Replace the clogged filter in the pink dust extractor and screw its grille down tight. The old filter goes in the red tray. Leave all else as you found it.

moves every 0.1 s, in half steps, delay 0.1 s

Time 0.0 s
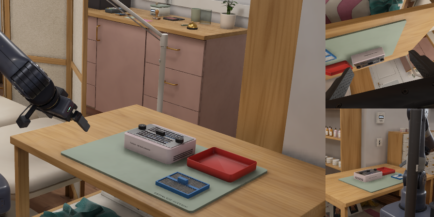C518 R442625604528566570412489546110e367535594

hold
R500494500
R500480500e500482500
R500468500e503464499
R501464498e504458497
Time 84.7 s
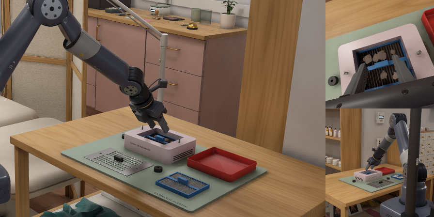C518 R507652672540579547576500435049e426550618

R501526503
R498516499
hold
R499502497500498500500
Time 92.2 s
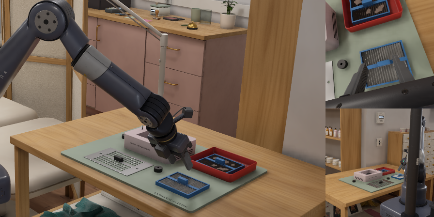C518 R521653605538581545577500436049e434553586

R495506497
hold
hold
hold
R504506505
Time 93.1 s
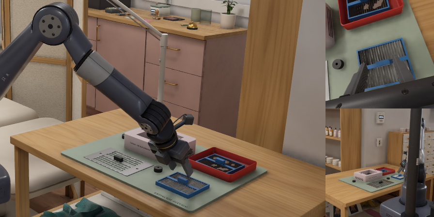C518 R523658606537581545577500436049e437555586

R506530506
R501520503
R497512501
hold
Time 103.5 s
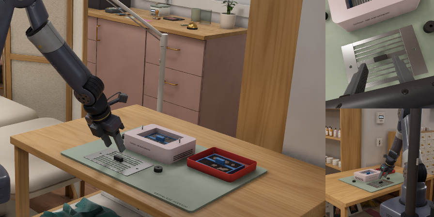C518 R473658642532587537576500435049e409537605

R512532516
R509532512
R504530505
R502522501
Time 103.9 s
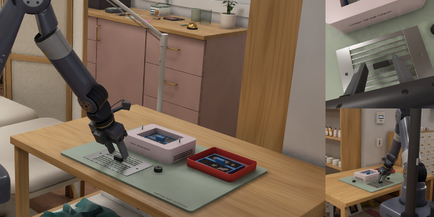C518 R475665645532587537576500435049e416541608

R500512500
R498504499
hold
hold
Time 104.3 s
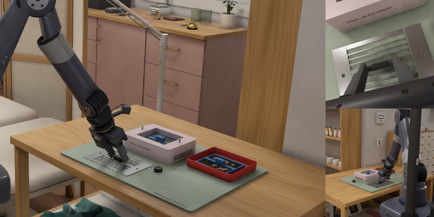C518 R475667645532587537576500435049e419542610

hold
R501498498500500500460
R501498498500500500460
R498500499500500500460
R498500499500500500461
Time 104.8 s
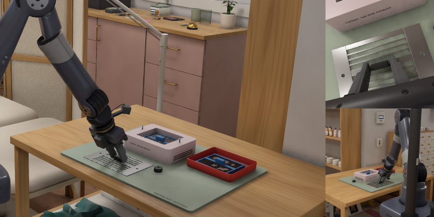C518 R476667645532587537576500435034e419542610

hold
hold
R498494499
R498484499
R504466505
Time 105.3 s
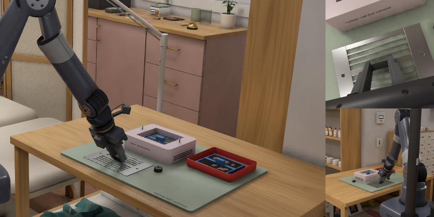C518 R475667645532587537576500435031e418542609

R512444511
R526428523
R543420538
R563432555
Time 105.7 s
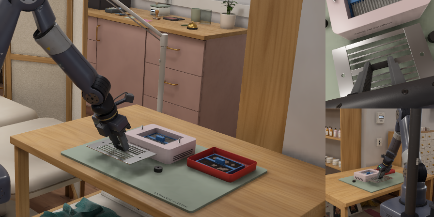C518 R478656648532588536576500435031e412538608

R578450570503500499500
R584472576
R586488577
R574502564500498500500
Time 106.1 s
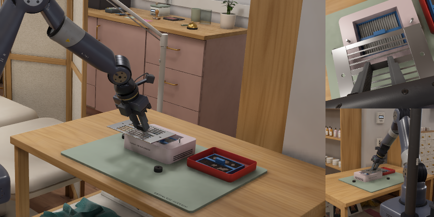C518 R494645661531588536576500434031e416542613

R557514550
R534518530
R514514512
R502506501
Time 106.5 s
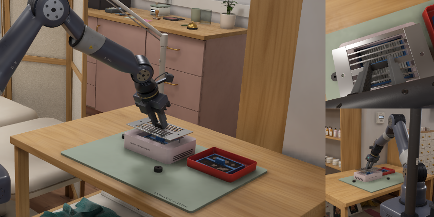C518 R507648672531588536576500435031e426551620

hold
R499500497
hold
R498498499
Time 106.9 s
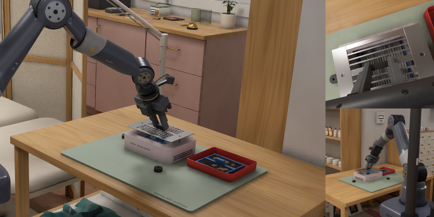C518 R507649673531588536576500435031e427551620

hold
hold
R496496498
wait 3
R499500497
R499504497
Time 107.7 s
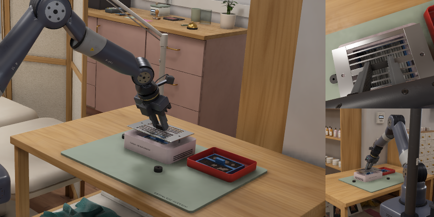C518 R507649673531588536576500435031e426551620

R499506497
R499508497501500498500
R499508497
R499508497
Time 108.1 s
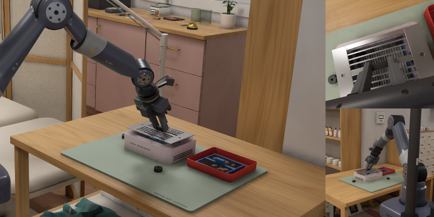C518 R507651673532588537576500435031e427552620

R498506499
R498506499
R496508498
R499508497
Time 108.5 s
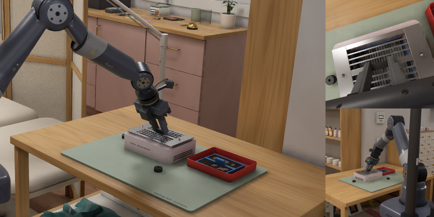C518 R507653673532587537576500435031e428553621

R499504497
R498502499
hold
hold
R498498499
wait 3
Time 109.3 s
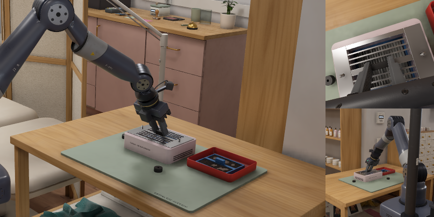C518 R507654673532587537576500435031e428553621

R499498497500500500511
hold
hold
hold
R498496499
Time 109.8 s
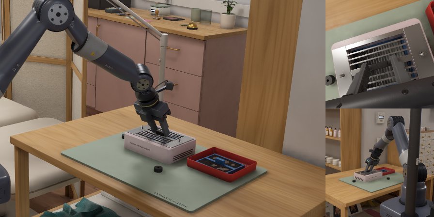C518 R507654672532587537576500435042e428553621

R498490499
R497478501
R496464503500496500500
R489454508500486500500
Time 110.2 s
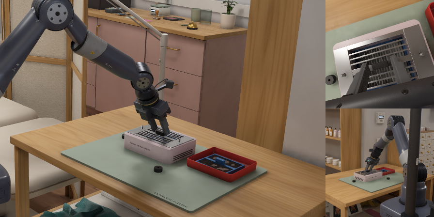C518 R507652673532587537576500435042e427552620

R476458519499466502500
R462468532496446503500
R447482542491430504500
R440494547486422504500
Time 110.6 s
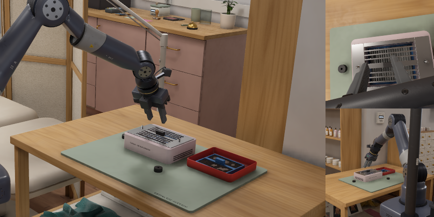C518 R503644677521588542589500455042e425550619

R438504546480422503500
R441510541475426500500
R446512536471432495500
R453518531470436493500
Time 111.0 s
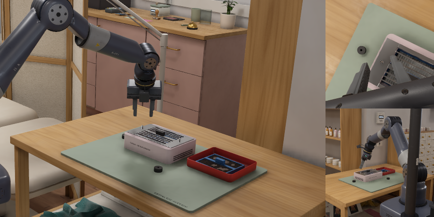C518 R490644687497594533599499511042e427555626

R457528529472438489500
R460538526473442487500
R467548523478448486500
R474550518484458487500
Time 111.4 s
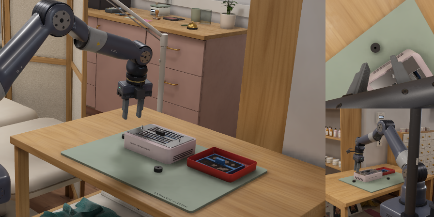C518 R481650693494599509584500554042e425560637

R485536510491474491500
R494520503496488495500
hold
R499500497
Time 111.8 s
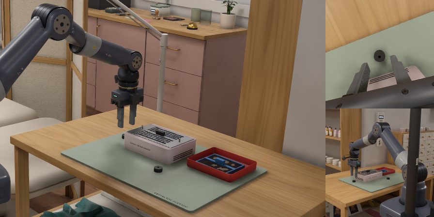C518 R478658696500600500570500571042e423564643

hold
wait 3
R501498498
hold
hold
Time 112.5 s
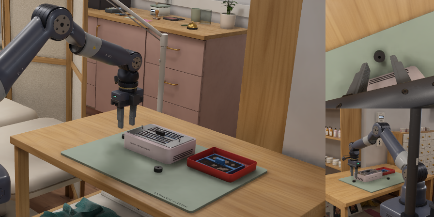C518 R478658696500600500570500571042e423564643

R499506497
R499516497
R500526496
R498532495
R497530496
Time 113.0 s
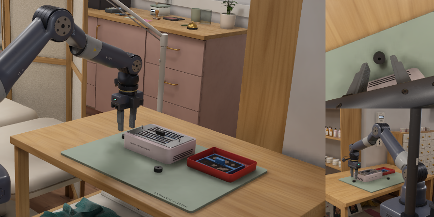C518 R478662696500600500570500571042e424565644

R499526497
R499518497
R499512497
hold
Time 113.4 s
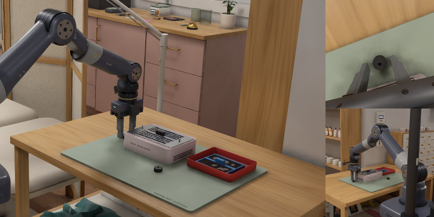C518 R478668696500600500570500571042e425568645

hold
hold
R498498499500500500460
R498498499500500500460
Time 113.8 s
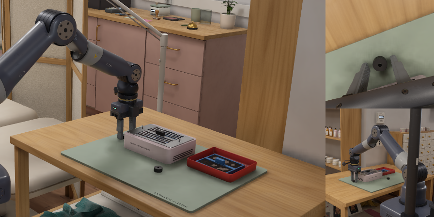C518 R478668696500600500570500571042e425568645

R501498498500500500461
R501498498
hold
hold
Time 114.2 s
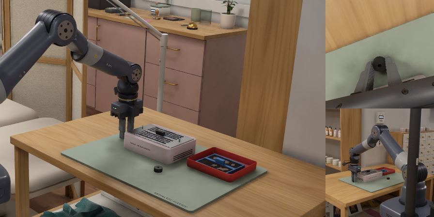C518 R478668696500600500570500571024e425568645

R499494497
R499486497
R502468496500494500500
R505446496500486500500
R512430491500466500500
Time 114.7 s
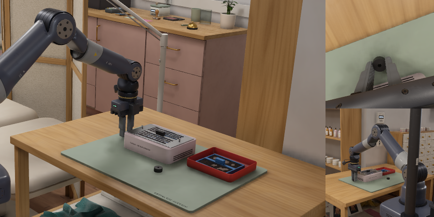C518 R478665696500600500569500572024e425567644

R521424482501442498500
R531434473501422498500
R540452469500410500500
R541472468498404499500
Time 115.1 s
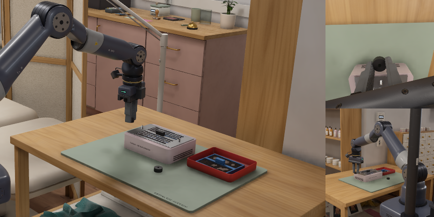C518 R482651692500600500536500593024e424561640

R537488470501406498500
R530500475501420498500
R522512480500444500500
R513518489500466500500
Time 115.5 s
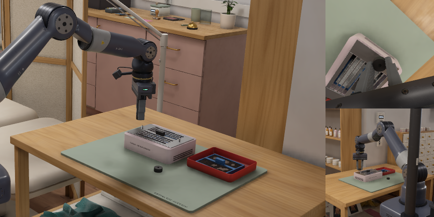C518 R490647686500600500471500596024e427562637

R505514496
R499508497
hold
hold
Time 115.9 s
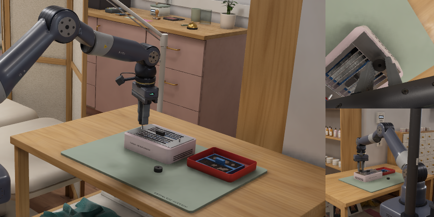C518 R492651685500600500457500590024e429564637

hold
R499500497
R497504496
R497508496
R498510499
R498510499
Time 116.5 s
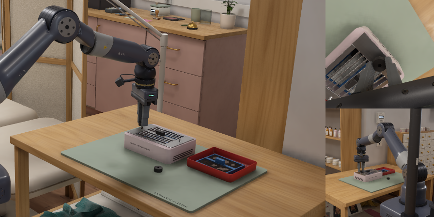C518 R492652685500600500457500590024e429564637

R498510499
R498508499
hold
R498504499500498500500
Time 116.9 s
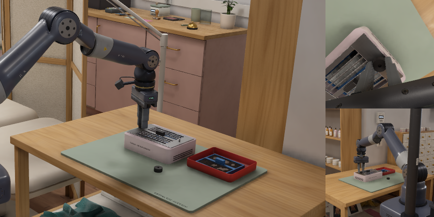C518 R492654685500600500457500590023e430565637

hold
R498504499500500500500
R498504499500526500500
R498504499500570500500
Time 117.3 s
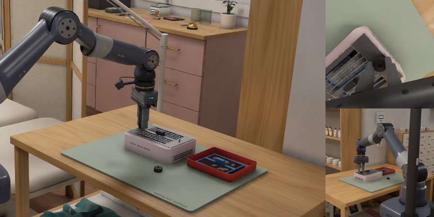C518 R492654685500600500456500590023e430565637

R498504499500600500500
R498504499502612501500
R498502499502614501500
R498502499501614503500
